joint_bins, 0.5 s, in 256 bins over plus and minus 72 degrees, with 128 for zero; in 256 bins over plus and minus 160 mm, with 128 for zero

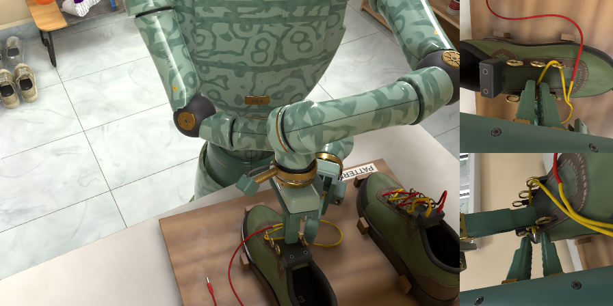R joints 44 -14 -69 75 -20 -110 23, 553 64 133, 95 -31 -8, -10 -3 -99, 14. L joints 91 13 -84 83 -145 108 136, 558 28 140, 25 2 -97, -95 -19 -25, 6. Torso joints 320. Base. Camera 1004 -92 862, -66 2 -75, 3 100 1

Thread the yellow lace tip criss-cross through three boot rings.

128 128 128 128 128 128 129 0 128 128 128 128 128 128 128 0 128 128 128 128
